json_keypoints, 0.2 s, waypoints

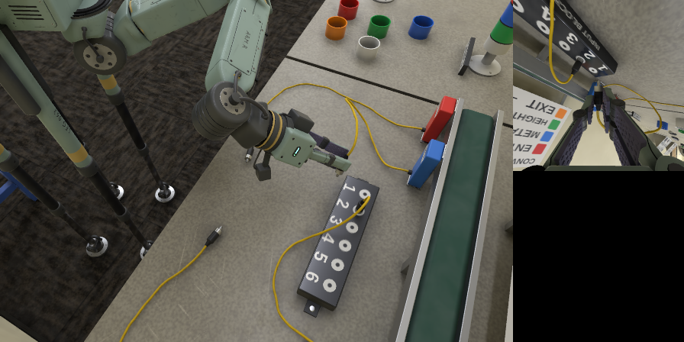R 752 -290 115, 81 10 -58, -35 87 -34, 14. Camera 633 -666 634, -5 55 -83, 100 6 -1
{"arm": {"points": [654.7, -301.4, 184.9, 757.8, -304.3, 121.3, 745.9, -274.8, 109.7]}}

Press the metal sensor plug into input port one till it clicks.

{"arm": {"points": [661.3, -301.5, 171.8, 767.4, -304.6, 115.1, 763.1, -285.9, 109.4]}}
